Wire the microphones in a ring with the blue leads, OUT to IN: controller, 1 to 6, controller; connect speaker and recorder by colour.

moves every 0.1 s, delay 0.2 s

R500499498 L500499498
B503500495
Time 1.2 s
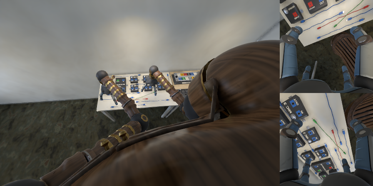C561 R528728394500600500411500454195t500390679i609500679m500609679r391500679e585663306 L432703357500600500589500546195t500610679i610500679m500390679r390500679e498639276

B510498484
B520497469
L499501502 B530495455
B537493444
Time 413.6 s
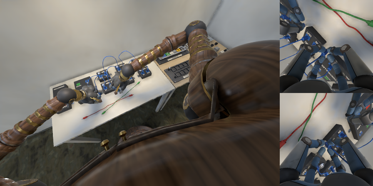C561 R447668357453587511454465581020t500480676i521498677m498520677r483500676e572573383 L413668339515587547538539416020t500519677i520502677m497479677r483500676e340614224

R478448494501479500500e479435497 L477447494501522499500
R478448495500480501500e482444493 L478447495501520499500
R478450498500482502500e488459493 L479449498502519500500
R478458506500485502500e492481496 L479457507502516499500m503504498e497482501
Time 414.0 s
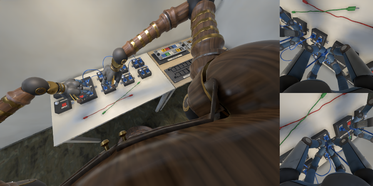C561 R438646353452588497430464562019t500480677i520498677m497519677r484500675e563544384 L403646336529587540509540409020t500518677i519502677m497479677r483500676e331588218

R478467517500488502500e494500501 L478467517502512499500e498492511
R477480530499493502500e493514505 L477480530501508499500e499496525
R477491540499497501500e489522507 L476490541e500497534
R476497546500499501500e485525507 L476497547500501500500e502500539
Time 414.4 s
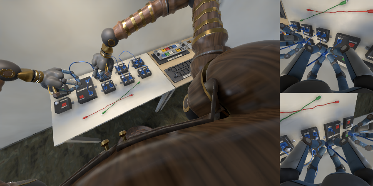C561 R427629358452587487420462547019t500480677i520497677m497519677r484500675e559532382 L393629340538585536489542410019t500518677i519502677m497479677r483500676e329577217

R476499548e482524506 L476498549e504500541
R478502547e479524505 L477501547e506500540
R479506543e477524505 L479506543e507503539
R483516535e478526504 L483516536e508510532
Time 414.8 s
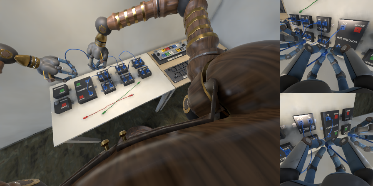C561 R416628378451586485419462545019t500480677i520497677m497519677r484500675e553541384 L382628360540585534487542410019t500518677i519502677m497479677r483500676e330576233

R488528526e481528503 L487528527e508515523
R493541516e484531502 L492541517e508523515
R497548509e487533501 L496549509e508528509
R499549505e489533500 L499549504501499501500e508528506
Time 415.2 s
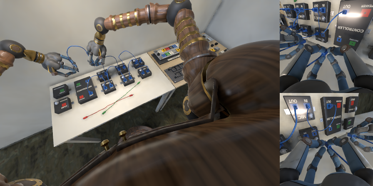C561 R409637392451586485419462545019t500480677i520497677m497519677r484500675e545552385 L375637375540585534487542410019t500518677i519502677m497479677r483500676e334579246

R500543503e490529499 L499544502e508526506
R501534501e491524499 L500535501e507520505
R501526500501500500500e493519499 L501526500e506516505
R501517499e494514499 L501517499e504509504
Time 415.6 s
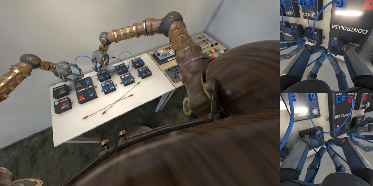C561 R407658395451586485419462546019t500480677i520497677m497519677r484500675e541565385 L374658378539585535487542410019t500518677i519502677m497479677r483500676e337591248

R502510499e496510499 L501511499
R502505500e498507499 L501504500
Re498505499
L501499499
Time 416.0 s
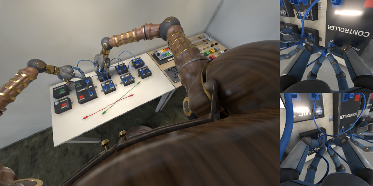C561 R407665395451586486419462545019t500480677i520497677m497519677r484500675e540570385 L373665378539585535488543410019t500518677i519502677m497479677r483500676e338595249

R501499499 L501499499
hold
hold
hold
hold
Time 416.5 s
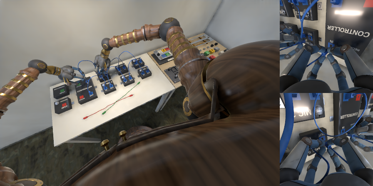C561 R407666395451586486419462545019t500480677i520497677m497519677r484500675e539571385 L373666378539585535488543410019t500518677i519502677m497479677r483500676e338596249

hold
R502498499 L502498499
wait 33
R501502500500498500500 L501502500499501499500
R500506500499495500500 L501506500497502499500
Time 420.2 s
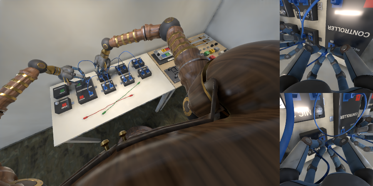C561 R408666395451586486419462545019t500480677i520497677m497519677r484500675e540571385 L374666378539585535488543410019t500518677i519502677m497479677r483500676e338595249

R500510499499493500500 L501510500496503498500
R499511499499492500500 L501510500495504498500
R500508500500494500500 L500508500496503499500
R501505499 L501504500
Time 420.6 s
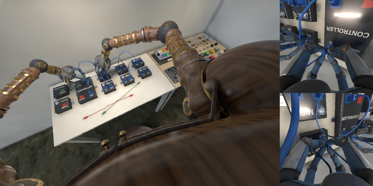C561 R407668395452586483417462541019t500480677i520497677m497519677r484500675e538575385 L374668378541586532486540409019t500518677i519502677m497479677r483500676e339597252

R501503499501499498500t500501500i495503498r501500500 L502503499499500502500
R500502498502500495500m503496498 L502502499498500505500
R500501499503500494500e482488499 L502500500496500507500
R500500499503500494500t500501500m503495498 L501499500495500507500
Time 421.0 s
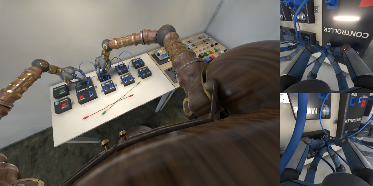C561 R407672395455587479414464535019t500481677i520497677m497519677r484500675e536578384 L374672378542587526484536408019t500518677i519502677m497479677r483500676e341597255

R501500499502500496500
R501500500501500498500 L501500499499500502500
Rr501500500
Rt500501500i494502498
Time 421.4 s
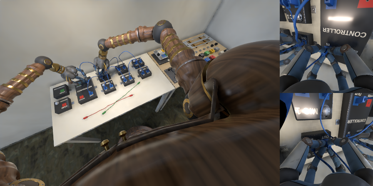C561 R407672395462591483411469534018t500482677i520498677m497519677r484500675e530573384 L374672378535591521481529406019t500518677i519502677m498479677r483500676e341593259

hold
Rm503495498
Rm503494498r501500500
hold
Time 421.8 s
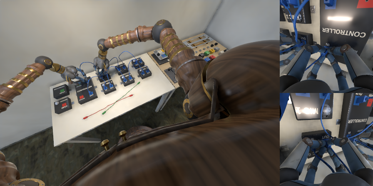C561 R407672395463591483411470534017t500483677i520497678m497519677r485500675e530573384 L373672378535591521481529406019t500518677i520502677m498479677r483500676e341592259

hold
Rt500501500
Ri494503498
Rr501500500
Ri493503497m503494497
hold
Rt500501500
hold
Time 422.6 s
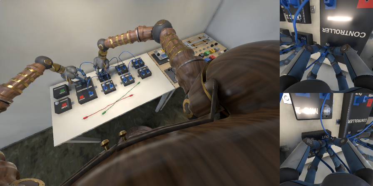C561 R407672395463591483411470534015t500484677i520497678m497518678r487500675e530573384 L373672378535591521481529406019t500518677i520502677m498479677r483500676e341592259

hold
Rr501500500
hold
Rm503493498
hold
Ri493503497m503493497
hold
Rt500501500
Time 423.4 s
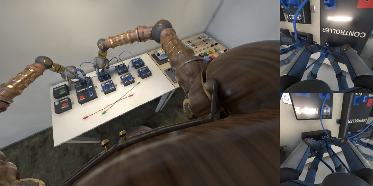C561 R407672395463591483411470534013t500485677i519496678m497518678r488500675e530573384 L373672378535591521481529406019t500518677i520502677m498479677r483500676e341592259

Ri493504497
hold
Rr501500500
Rt500501499i492504497m504493497r502500499 Lt500499499i496498498m502505498r501500499
R501501499t500507496i482504491m504483491r511500494 L501500500t500492496i486498493m502514493r510500494
R501502499t500515490i471504482m504472482r522500485 L502501500t500485490i475498484m502525484r521500486
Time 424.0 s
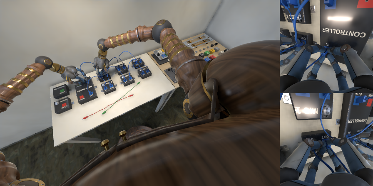C561 R407672395463591483411470534012t500486677i519496678m496517678r488500676e530573384 L373672378535591521481529406019t500518677i520502677m498479677r483500676e341592259

R501503499t500518488i466504477m504467477r526500481 L502502500t500483489i471497480m503530480r524500483
R501504499 L502504500m504527481r520500486
R501505498 L502505499t500489493m504526482
R500507498 L503505499i474494482
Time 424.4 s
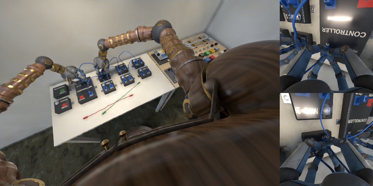C561 R407672395462591483411470534006t500490674i516494677m496515677r490500674e530573384 L373673378535591521481529406007t500511672i516505675m496484675r489500672e341593259

R500507498t500515490 L503506500
R500508498 L503508500m504525483
R500509498 L503509500r519501487
R500510498 L503510500i474493483e503504505
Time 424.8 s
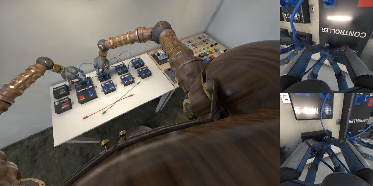C561 R406673395462591483411470534005t500490674i516494677m496515677r490500674e529574384 L373674378534591522481529406007t500510672i516505675m496484675r489500672e341594260

R500511497 L504511500i474494483m504525483r519501487e503504505
R500511497 L504510499e503504505
L503510499
hold
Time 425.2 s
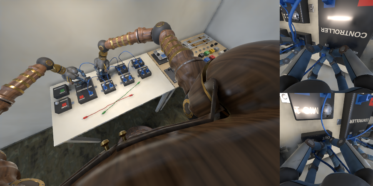C561 R406674396462591483411469534004t500491673i514493676m496515677r490501674e528575384 L373674379534591522481530406005t500509672i516506674m496484674r490499671e341593261

hold
R500506498 L503504499
R500505498 L503502499t500493496i480496488m503520488r514501491
R501503498 L502501499498501503500t500498498i493498496m501507496r505500497
R501501498t500513491i470507479m504469478 L501499499497502506500t500501500i501500500m500499500r499500500
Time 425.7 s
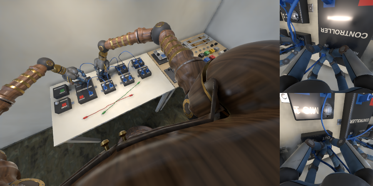C561 R406674395462591483411470534004t500491674i514492676m496515677r490501674e528575384 L373675378534591522481529406005t500509672i516506674m496484674r490499671e341593260

Rt500506495i479507486m504478485r516499489 L500498498495502508500t500501500i501500500
R502501498t500494501i496507496m504496496r499499499 L499498498494502510500t500501500i501500500m500499500r498500500
Rt500485505i509507502m504509501r486499504 L499497499494503511500
R502502499t500485505i511508503m504510502r485499505 L499496498494503510500t500501499i501500499m501500499r499500500
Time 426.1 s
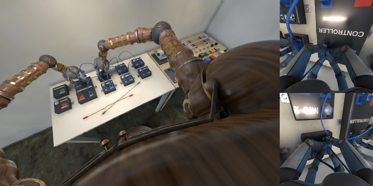C561 R406674395463591483411470534005t500490674i515492676m496515677r490501674e529575384 L373675377526595516476522405010t500511672i518506675m495481676r488498672e341589263

Ri512505504m505510503 L500496499496501506500t500502500i502500500m501498499r498500500e506488517
Rt500493503i509505502m504507502 Lt500502500i502500500
Rt500493503i504503501m501502501r496500502 Li501500500
Ri499501500m500499500r496500502
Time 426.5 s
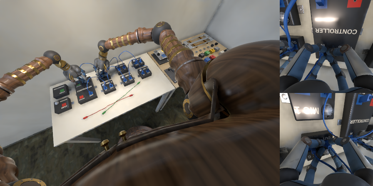C561 R407674395463591483411470534027t500479676i526499679m500526679r478500678e529575383 L372674377515599508472512405014t500513672i519506675m496480675r487498672e343582270

Rt500493504r496500502 L502499500499501502500
Rt500492504r496500502 L504499501499501503500m500501500
R502502499t500492504r495500502 L508497503499501502500
Rt500491504i499499500 L511496503t500504502i502499501m501499501r497500502
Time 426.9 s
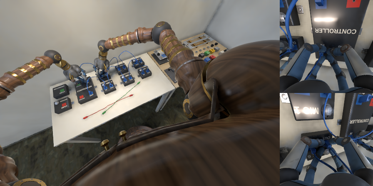C561 R407674395463591483411470534028t500478677i527501679m501526679r477500678e529575384 L372674377514599507471511405015t500514672i520506675m496479675r486498672e344582271

L510496503m501499501
Rt500490504r495499501 L506497501t500503501
Rt500490504 L503497500
Rt500489504
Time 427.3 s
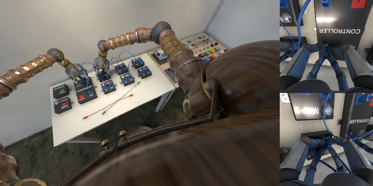C561 R406674395463591483411470534028t500478678i526500679m501526679r476500679e529575384 L375672378513599506470510405019t500517674i521505675m496478676r483499673e345581273

Lm501500500
Rt500489505
Rt500489505r497500502 Lt500507505i504495503m504497503r491501505
Rt500488505 Lt500505505i502495503m503499503
L502500499500499501500t500503504i500496503m502500502
Lt500498501i497499501m500504500
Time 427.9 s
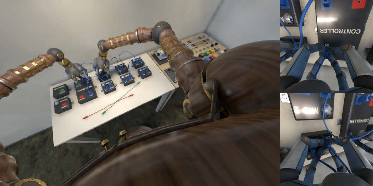C561 R406674395463591483411470534030t500476678i526500679m501526679r474500679e529575384 L375672379513599506470510405022t500519675i522504676m498477677r481499675e345581274

Rr498499502 Lt500496500i496499500m500505500
Rt500488505r498499501 Lt500495500i495500500
Lt500496500i495500500m500499500
Rr499500501 Lt500496500i495500500
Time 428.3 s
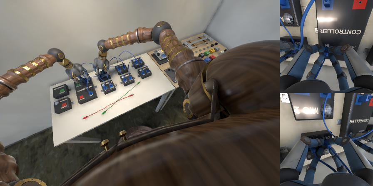C561 R406674395463591483411470534030t500476678i526500679m501526679r474500679e529574384 L376672378512599506471510405023t500521679i522500679m500478679r473500679e345580274

Li494500500
Rt500488505 L501501500t500497498i494500496m500508496r506500497
Rr499500500 L501503500t500491494i485500490m500519491r516500492
L500506500t500485490i477500484m500527485r524500487
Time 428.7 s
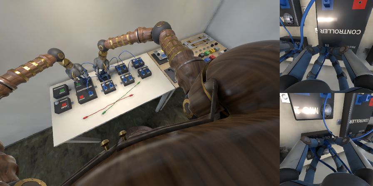C561 R406674395463591483411470534031t500475679i526500679m501526679r474500680e529574384 L376672378512599506471510405020t500516679i517500680m500477679r473500679e345580274

L500507500t500481488i474500482m500529482r525500485
Rr500500499 L500509500t500481487i472499480m497528481r526500483
Rt500488504r501500499 L499511501t500481487i472500480m495528481r526497483
L499512501i472500480m497529480r526498483
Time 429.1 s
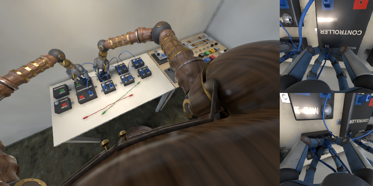C561 R406674395463591483411470534031t500475679i526500679m501526679r474500680e529575384 L376674379512599506471510405009t500513676i512500676m503484676r481502675e345582274

L499513501
Rt500489504
hold
Rt500490504
